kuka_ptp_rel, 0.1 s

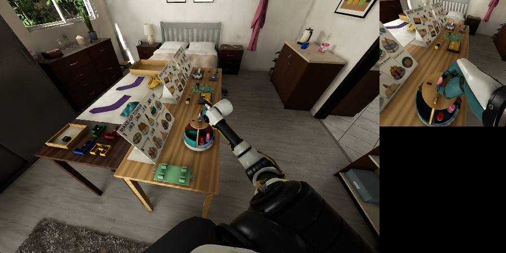R joints 15 40 93 28 -61 59, 570 -493 203, 38 35 -86, 70 -71 1, 6, tips 18 31 124, 16 58 125, 7 45 63, -10 43 56, -22 42 51. Torso joints 433. Base. Head -34 43. Camera 80 -90 745, 59 -39 -70, -56 -83 -1

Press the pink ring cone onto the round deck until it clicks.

PTP_REL {A1 0.18, A2 -0.42, A3 -0.35, A4 -0.26, A5 0.20, A6 -0.32}
GRIP(0.0)
SET_thumb({thumb_x -1.1, thumb_y -1.0, thumb_z 1.0})
